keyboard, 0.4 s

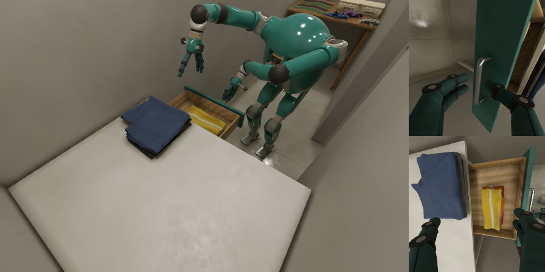R -56 480 821, -18 96 -22, 58 28 77, 126, tips 0 -75 146, 12 73 146, -12 74 146. L 147 741 955, -57 69 -45, -42 -71 -57, 28, tips 0 23 145, 12 -22 147, -12 -22 147. Base. Camera 1490, 2 76 65, 100 -2 0

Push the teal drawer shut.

R> x1 L> a4 f6 s4
